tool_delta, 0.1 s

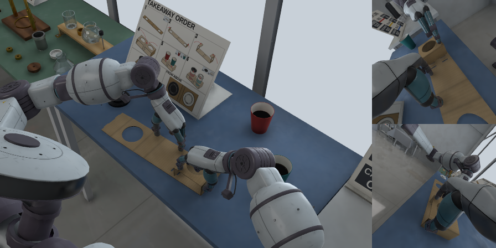R 19 1005 721, -22 96 17, -76 -28 59, 54, tips 21 7 153, 22 108 154, 9 54 91. L -62 1041 899, -6 100 4, -79 -7 60, 54, tips 22 -7 153, 21 -108 154, 8 -55 93. Base. Camera 1067, 0 73 68, 100 0 0

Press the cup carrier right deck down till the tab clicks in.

R499499505500500500499t500500500i500499500m500500500 L500500506497500500501t500500500i501499501m500500500 B500500500
